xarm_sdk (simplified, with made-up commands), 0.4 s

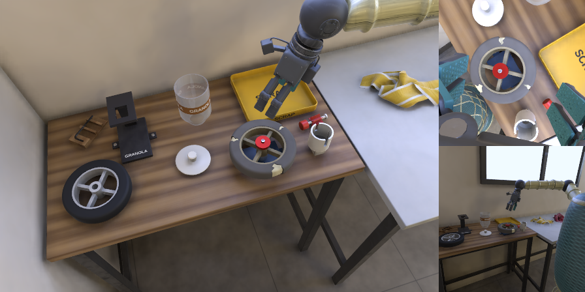R 662 -271 1004, 20 24 -95, 23 -95 -19, 112. Camera 349 189 1612, 43 -37 -82, -71 -70 -6
arm.set_servo_cartesian([662.4, -271.5, 1004.4, -168.5, -14.5, 10.6])
arm.set_gripper_position(850)

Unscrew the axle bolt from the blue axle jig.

arm.set_servo_cartesian([659.5, -242.4, 990.1, -172.2, -7.7, 7.9])
